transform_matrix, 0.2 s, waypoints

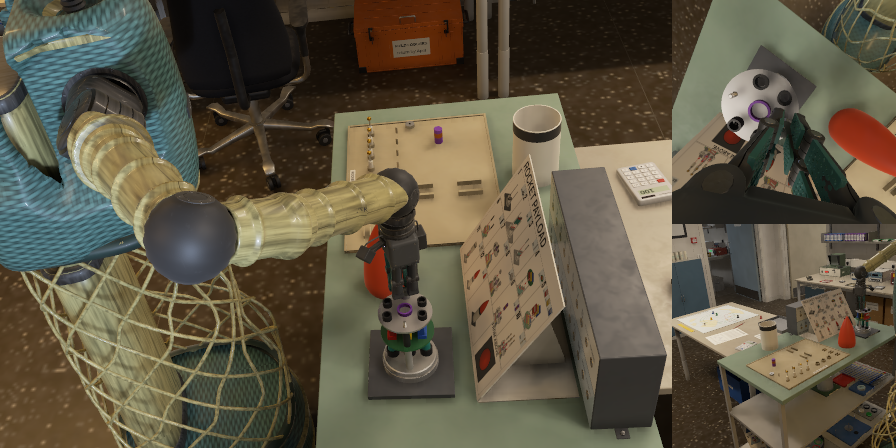R 553 -402 198, -1 0 -100, -10 99 0, 12. Base. Camera 419 -1478 1349, 2 74 -67, 98 -14 -13
matrix: -0.995 -0.101 -0.007 0.553 -0.101 0.995 -0.001 -0.402 0.008 -0.001 -1.000 0.198; gripper: 0.012
base: 0.000 0.000 0.000

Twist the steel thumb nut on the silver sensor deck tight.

matrix: -0.920 -0.392 -0.004 0.553 -0.392 0.920 0.001 -0.401 0.003 0.002 -1.000 0.195
